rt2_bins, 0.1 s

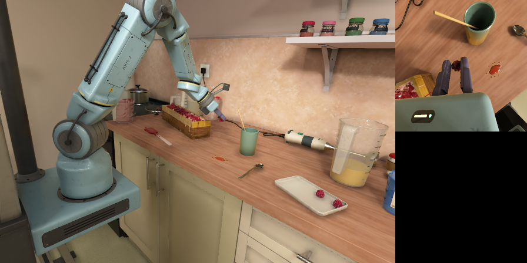R 559 -122 1052, 61 -42 -68, -56 -83 0, 19. Base. Camera -147 -660 1269, 69 66 -31, 70 -71 5

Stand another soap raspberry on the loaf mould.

0 132 147 129 128 128 136 200 128 128 128
